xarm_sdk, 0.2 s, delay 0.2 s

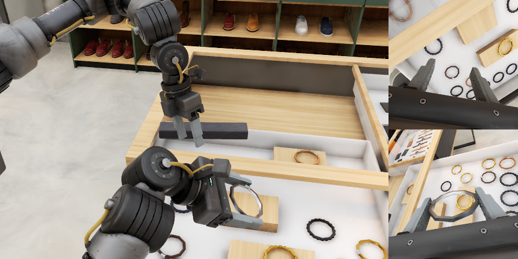R 647 143 272, 75 38 -53, 31 -92 -23, 75. L 492 378 234, 24 -9 -97, 71 -67 24, 62. Camera 643 -383 788, -15 81 -56, 98 18 -1
right.set_servo_cartesian([647.2, 143.2, 271.5, -156.6, -54.5, -1.0])
right.set_gripper_position(582)
left.set_servo_cartesian([491.8, 378.2, 233.9, 166.2, -5.2, 48.0])
left.set_gripper_position(482)

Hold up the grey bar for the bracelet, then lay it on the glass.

right.set_servo_cartesian([648.3, 141.8, 271.6, -156.6, -54.2, -0.8])
right.set_gripper_position(505)
left.set_servo_cartesian([491.7, 377.1, 233.9, 166.3, -5.2, 48.0])
